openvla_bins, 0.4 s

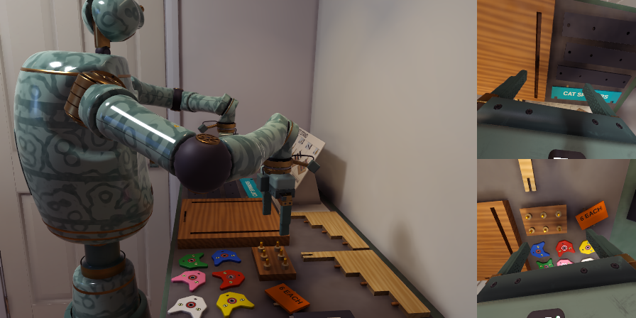R 87 144 878, -2 97 24, 25 24 -94, 110. L -47 19 1330, -2 97 24, -2 -25 97, 110. Base. Camera 504, 2 -97 -24

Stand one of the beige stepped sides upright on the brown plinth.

128 146 132 128 128 128 255 127 146 132 128 128 128 255 128 128 128
